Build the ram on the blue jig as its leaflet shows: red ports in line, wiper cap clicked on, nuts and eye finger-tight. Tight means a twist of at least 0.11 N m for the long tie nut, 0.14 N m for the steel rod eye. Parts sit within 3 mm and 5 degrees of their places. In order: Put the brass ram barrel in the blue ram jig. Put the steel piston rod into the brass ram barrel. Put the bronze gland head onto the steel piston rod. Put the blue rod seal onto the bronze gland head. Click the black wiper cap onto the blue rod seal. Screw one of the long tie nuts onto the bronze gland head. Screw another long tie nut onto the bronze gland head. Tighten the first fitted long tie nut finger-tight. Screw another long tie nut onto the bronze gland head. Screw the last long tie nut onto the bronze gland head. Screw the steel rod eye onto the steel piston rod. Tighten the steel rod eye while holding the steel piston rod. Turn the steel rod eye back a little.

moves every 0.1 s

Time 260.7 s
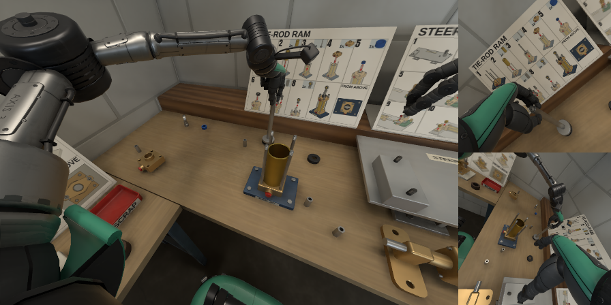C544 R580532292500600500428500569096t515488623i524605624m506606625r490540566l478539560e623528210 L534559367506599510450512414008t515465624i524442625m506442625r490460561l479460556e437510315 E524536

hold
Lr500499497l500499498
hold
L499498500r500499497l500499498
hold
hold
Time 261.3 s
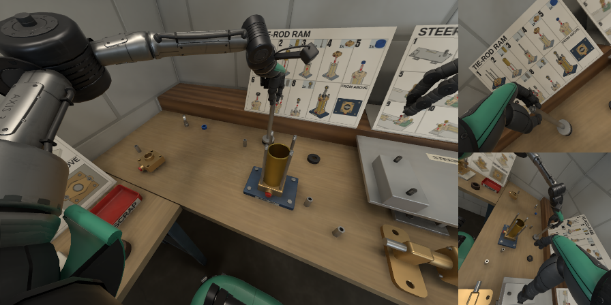C544 R580532292500600500428500569096t515488623i524605624m506606625r490540566l478539560e623528210 L534559368506599510450512414008t515465624i524442625m506442625r490459557l478459552e437510314 E524536

Lr499499499l500499499
L500498499
L500497499
L500494499
L500489500t502487496i498506498r500499499
L500481499t502486496i498507498m500508497
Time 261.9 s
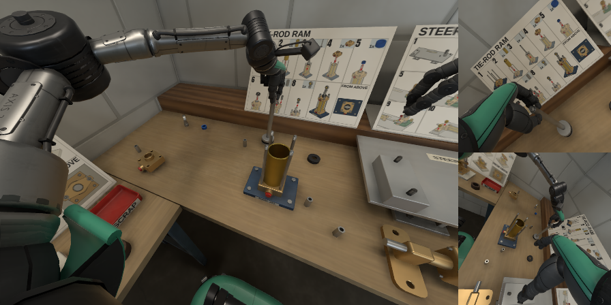C544 R580532292500600500428500569096t515488623i524605624m506606625r490540566l478539560e623528210 L534557368506599510450512414008t515465624i524442625m506442625r490457556l478458551e437510314 E524536

L500473498t502484494i498508497m500509496
L500463496501501500500t501483494i498509497
L499456494501502500500e499485494
L498450489500502500500e498482492
L497447484500503500500e498480491
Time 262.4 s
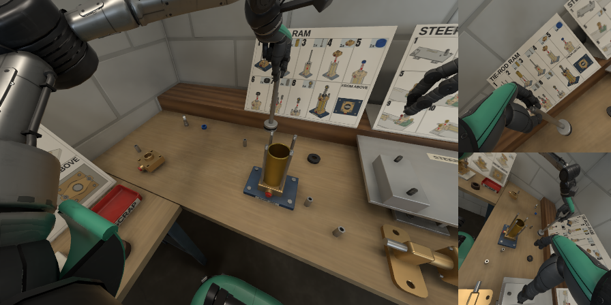C545 R580532291500600500428500569096t515488623i524605624m506606625r490540566l478539560e623528210 L534537364507599511448512416007t516465624i523442625m506443625r490457556l478458551e437504312 E524536

L497446476500503500500
L496448470500502500500
L495454463500502500500
L494458459500503500500e493482488
L494462455e492482487
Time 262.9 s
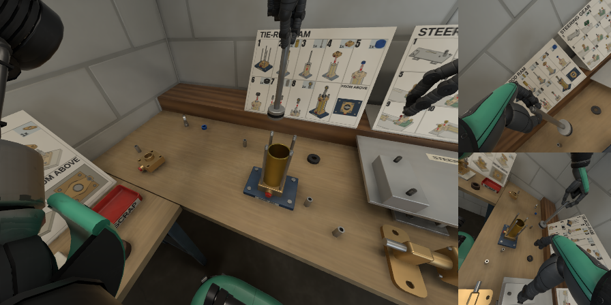C544 R580532292500600500428500569096t515488623i524605624m506606625r490540566l478539560e623528210 L531514348507599511444513418007t516465624i523442625m506443625r490457556l478458551e434495307 E524536

L493464453500502500500e493483487
L493468452499502500500e493486488
L494471453499503500500e495486488
L495478458499503501500e496488489
L495485463500503501500
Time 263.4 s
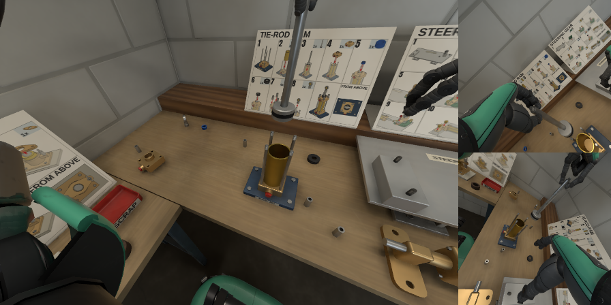C544 R580532292500600500428500569096t515488623i524605624m506606625r490540566l478539560e623528210 L528500325507599510440513421007t516465624i523442625m506443625r490457556l478458551e430488301 E524536

L496494470
L496500476500501500500t499483494
L497509483499501500500
L498515488499502500500
L499516494
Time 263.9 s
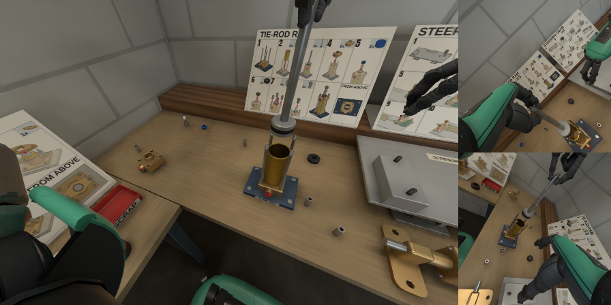C544 R580532292500600500428500569096t515488623i524605624m506606625r490540566l478539560e623528210 L527504315508599510438512422007t515465624i523442625m506443625r490457556l478458551e427488300 E524536

L500512498
L500506499
hold
hold
hold
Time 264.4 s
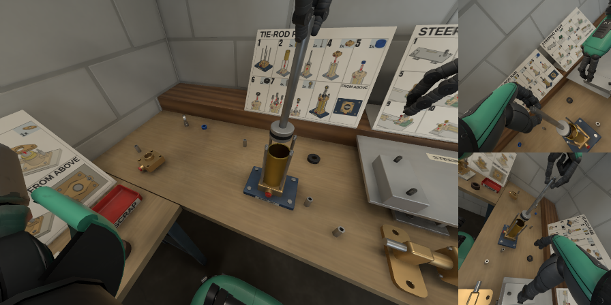C544 R580532292500600500428500569096t515488623i524605624m506606625r490540566l478539560e623528210 L527507315508599509438512422007t515465624i523442625m506443625r490457556l478458551e426489300 E524536

L500499498
L500502496
L500506496e497499498
L500509497
L499512498
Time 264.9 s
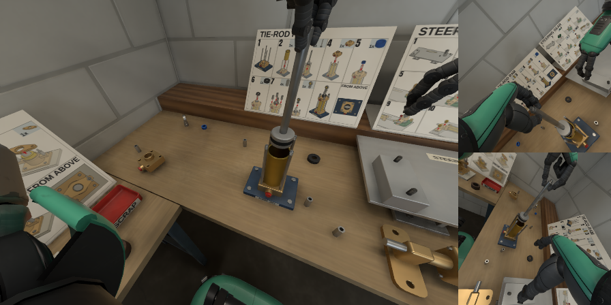C544 R580532292500600500428500569096t515488623i524605624m506606625r490540566l478539560e623528210 L527510314508599509438512422007t515465624i523443625m506443625r490457556l478458551e426489300 E524536

L499514500
L500515500
L500515500
L500514499
L499512499
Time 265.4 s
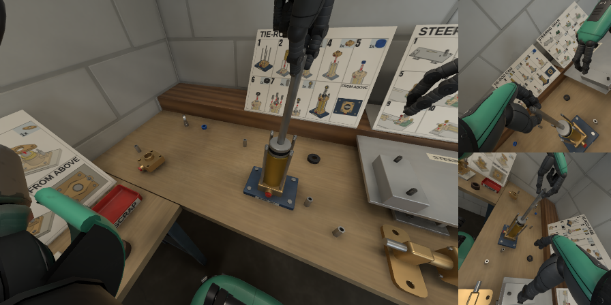C544 R580532292500600500428500569096t515488623i524605624m506606625r490540566l478539560e623528210 L527518314508599510438512423007t515465624i523443625m506443625r490457556l478458551e424492301 E524536

L499508499
hold
hold
hold
L500503500
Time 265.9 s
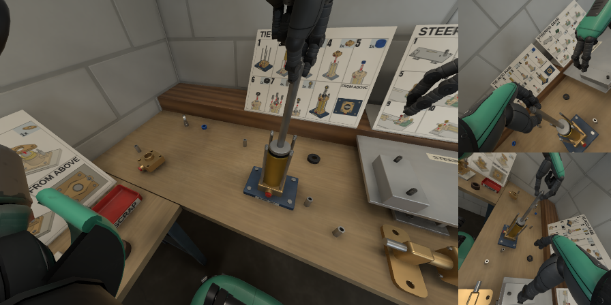C544 R580532292500600500428500569096t515488623i524605624m506606625r490540566l478539560e623528210 L527520314508599510438512422007t515465624i523443625m506443625r490457556l478458551e424493302 E524536

L500509501
L501516502e497504502
L501520502e497504502
L500526501e497506503
L500529500e497509505
